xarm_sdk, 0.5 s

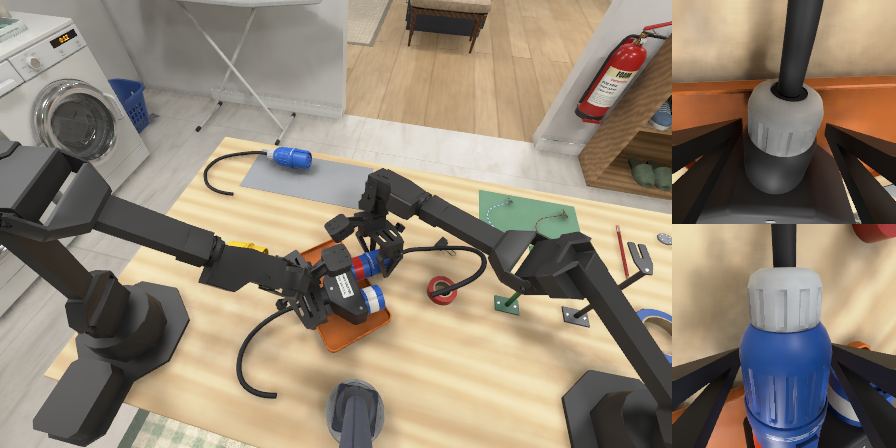R 295 -2 832, -36 -12 -93, -76 -53 37, 66. L 194 105 827, 28 -29 -92, 81 58 6, 66. Camera -87 15 1461, 60 12 -79, 20 -98 0
right.set_servo_cartesian([295.3, -2.3, 832.3, 158.4, 5.9, -57.4])
right.set_gripper_position(850)
left.set_servo_cartesian([194.1, 105.0, 826.6, 176.2, 23.4, 124.3])
left.set_gripper_position(847)

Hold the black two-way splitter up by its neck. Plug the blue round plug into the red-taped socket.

right.set_servo_cartesian([293.4, -14.2, 835.4, 155.6, 4.6, -57.4])
left.set_servo_cartesian([192.7, 105.5, 839.4, 176.5, 23.9, 124.6])
left.set_gripper_position(844)
